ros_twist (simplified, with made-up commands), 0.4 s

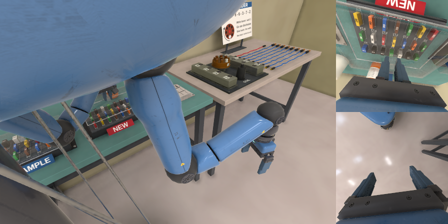R 212 -555 46, 0 0 -100, 97 24 0, 94. L 565 88 153, 32 22 -92, -56 83 0, 18. Base. Camera -218 -259 614, 80 4 -60, 0 -100 -6

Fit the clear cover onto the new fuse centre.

right_twist: {linear: {x: 0.000, y: 0.000, z: 0.000}, angular: {x: 0.00, y: 0.00, z: 0.00}}
right_gripper: {position: 0.094}
left_twist: {linear: {x: 0.001, y: -0.001, z: -0.018}, angular: {x: 0.00, y: 0.00, z: 0.02}}
left_gripper: {position: 0.010}
cmd_vel: {linear: {x: 0.000, y: 0.000}, angular: {z: 0.000}}
